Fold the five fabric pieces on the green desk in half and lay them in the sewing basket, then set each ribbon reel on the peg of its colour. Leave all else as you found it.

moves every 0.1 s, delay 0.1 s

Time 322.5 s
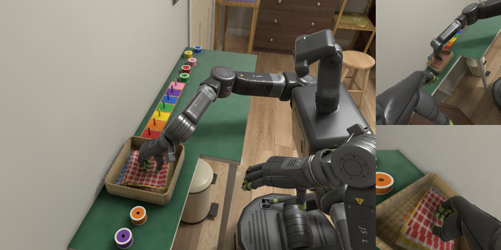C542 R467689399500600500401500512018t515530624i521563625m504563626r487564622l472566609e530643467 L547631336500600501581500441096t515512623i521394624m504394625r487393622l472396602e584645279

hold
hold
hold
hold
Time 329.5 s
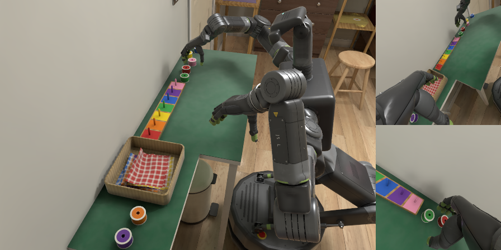C542 R504667550500600500405500532070t515504624i521589625m504589626r487590622l472592608e588640590 L532631389500600500572500431096t515512623i521394624m504394625r487393622l472396602e561645328

Rt500494500i501508500m501506500r500484496l501492502
Rt500488499i502510500m502511500r501459479l505466498
Rt501486499i502513499m502514500r502455456l507449478
Rm502511500r502473453l505460455
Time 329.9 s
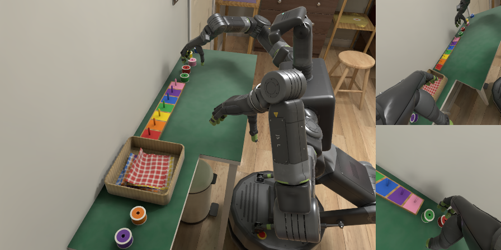C542 R504667550500600500405500532083t515498624i522597625m505595626r487568615l474577611e588640590 L532631389500600500572500431096t515512623i521394624m504394625r487393622l472396602e561645328

Rr502492472l502485457
Rt500499500r501499492l500500477
Rr500500498l500503493
Rt500507502i500497501m500498500r500500496l500501497
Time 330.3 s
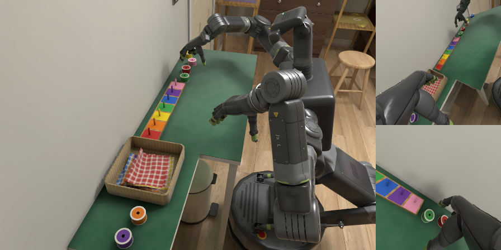C542 R504667550500600500405500532096t515488623i523606624m507606626r490540570l479538562e588640590 L532631389500600500572500431096t515512623i521394624m504394625r487393622l472396602e561645328

R498501501t500511501i500492501m500492499
R496504502500499500500t500511501i500489501m500489500
R493507504t500511500i501489500m500489500
R491508504500499500500t500510500i501490500m500488500
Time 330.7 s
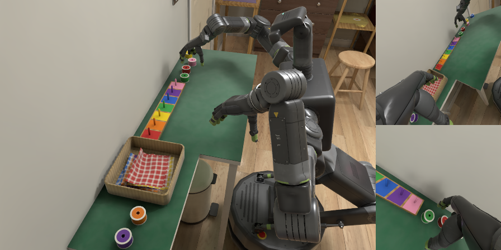C542 R503668551500600500405500532081t515500625i523595626m507597625r490540567l479539560e587641590 L532631389500600500572500431096t515512623i521394624m504394625r487393622l472396602e561645328

R489509505500499500500t500504500i500499500m500498500
R488510505500498500500t500520499i499491500m500490499r500500498l500500498
R488512505500498501500t500502500i500497500m500496500r500500499l501500500
R489512505500498501500i500497500
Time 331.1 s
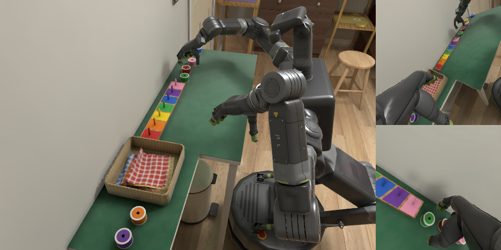C542 R498673553501600500405501530056t515515625i523586626m507586625r490540565l478539559e585642589 L532631389500600500572500431096t515512623i521394624m504394625r487393622l472396602e561645328

R490513505r500500501l500500501
R491514504500499500500
R494516503500499500500
R497517502
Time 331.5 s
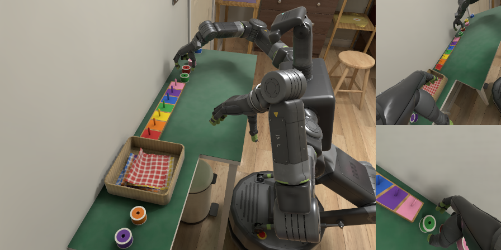C542 R494678554500600500404500528062t515509625i524585626m507585625r490540566l479539560e584645589 L532631389500600500572500431096t515512623i521394624m504394625r487393622l472396602e561645328

R499518501
R500518500
R501516500
R501515500e502502501
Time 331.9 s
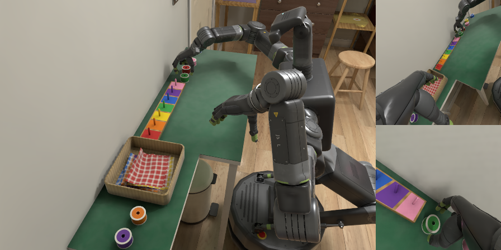C542 R493686555500600500404500528062t515508625i524585626m507585625r490540566l478539560e584648589 L532631389500600500572500431096t515512623i521394624m504394625r487393622l472396602e561645328

R501511500
R501508500
R501504500
hold
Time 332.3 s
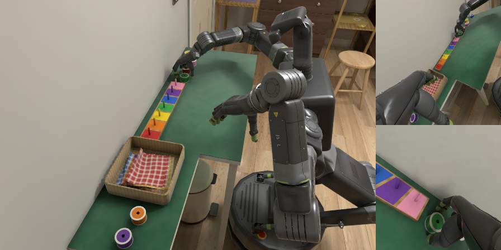C542 R493691555500600500404500528062t515508625i524585626m507585625r490540566l478539560e584648589 L532631389500600500572500431096t515512623i521394624m504394625r487393622l472396602e561645328

hold
hold
Rt500504500i500497500m500495500
hold
Rt500504500i500496500m500495500
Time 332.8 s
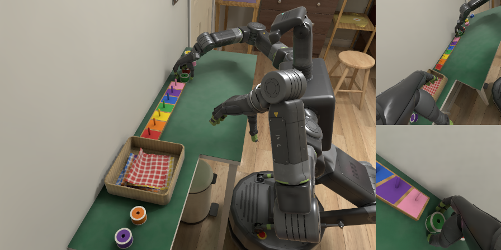C542 R493691555500600500404500528058t515510625i523584626m507583626r490540566l478539560e584648589 L532631389500600500572500431096t515512623i521394624m504394625r487393622l472396602e561645328

Rt500504500i500496500m500495500
Ri500496500m500495500
Rt499504500i500495500m500495500
Rt499504500i500495500m500495500
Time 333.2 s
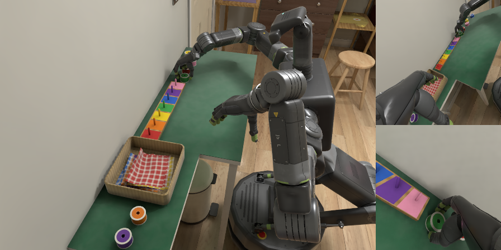C542 R493691555500600500404500528047t515515625i523578626m507576626r490540566l478539560e584648589 L532631389500600500572500431096t515512623i521394624m504394625r487393622l472396602e561645328

Rt500504500i500494500m500495500
Rt500499500i500494500m500499500
Ri500493499
Rt500505499i500498499m500497499
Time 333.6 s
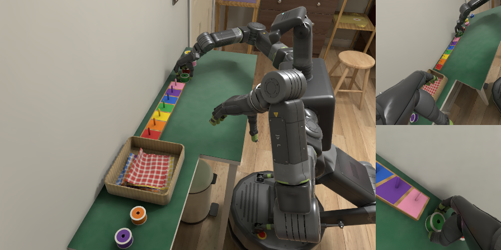C542 R493691555500600500404500528044t515514625i524572626m507574626r490540566l478539560e584648589 L532631389500600500572500431096t515512623i521394624m504394625r487393622l472396602e561645328

Rt501512498i500498499m500495498r500501498l500500498
Rt501516497i499497499m500494498r500500497l501500497
Rt501514498i499495499r500500497
Rt501512498i499494499m499493498r500500497l501501497
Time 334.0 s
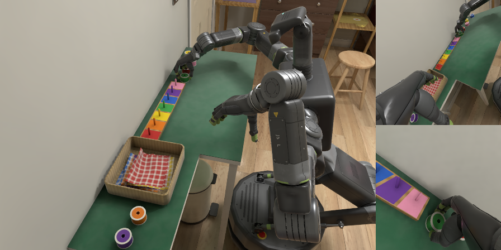C542 R493691555500600500404500528041t515517624i524573625m507573625r490540563l479539557e584648589 L532631389500600500572500431096t515512623i521394624m504394625r487393622l472396602e561645328

Rr500500497
Rr500500497l500500498
Rr500500497l500500498
hold
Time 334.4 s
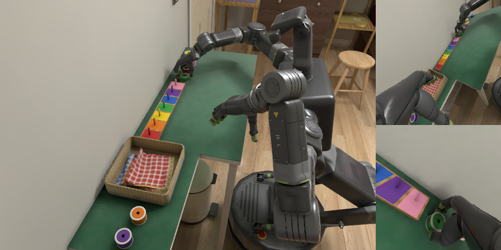C542 R493691555500600500404500528041t515517624i523573625m506573625r490540560l479540555e584648589 L532631389500600500572500431096t515512623i521394624m504394625r487393622l472396602e561645328

R501498500t500512498r500501497l500501498
R501492500
R501485500
R501476500500499500500r499501499l500501499
R501470500
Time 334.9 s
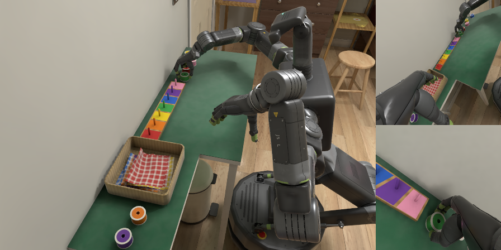C542 R493687555500600500404500528041t515517624i523573625m506573625r490541557l479541552e584647589 L532631389500600500572500431096t515512623i521394624m504394625r487393622l472396602e561645328

R500465499500498500500
R499463496r500501499l500500499
R496468487
R493475477e482486490
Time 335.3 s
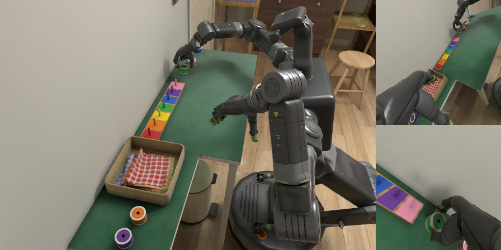C542 R493676554500600500403500526041t515517624i523573625m506573625r490542556l478542551e583644588 L532631389500600500572500431096t515512623i521394624m504394625r487393622l472396602e561645328

R490486468500499500500e477488487
R488493465e475490485
R487498464e473492483
R487498464
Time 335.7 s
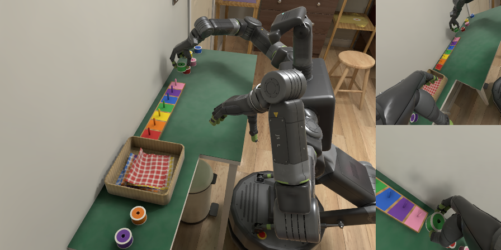C542 R489669543500600500403500525041t515517624i523573625m506573625r490542556l478542551e575639584 L532631389500600500572500431096t515512623i521394624m504394625r487393622l472396602e561645328

R488498463
R488498463t499512498m501493498r500501500
R488499463
R488498463
